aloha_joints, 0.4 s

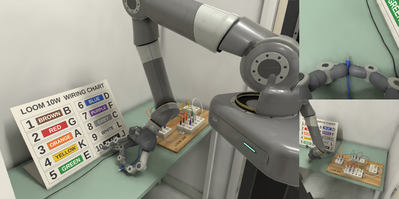R joints 49 63 -17 128 -50 -71 94, 372 -268 17, 67 17 -73, 37 -92 12, 2, tips 0 -15 158, 30 114 165, 0 10 159, -30 115 164. Torso joints 849. Base. Camera 464 377 562, -27 -88 -38, -96 29 1
[0.862, 1.093, -0.293, 2.232, -0.870, -1.242, 1.647, 0.01, 0.000, -0.015, 0.158, 0.030, 0.114, 0.165, 0.000, 0.010, 0.159, -0.030, 0.115, 0.164, 0.849, 0.000, 0.000, 0.000]

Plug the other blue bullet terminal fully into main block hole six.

[0.844, 1.027, -0.317, 2.268, -0.906, -1.240, 1.689, 0.00, 0.000, -0.010, 0.155, 0.030, 0.101, 0.174, 0.000, 0.004, 0.156, -0.030, 0.104, 0.172, 0.850, 0.000, 0.000, 0.000]
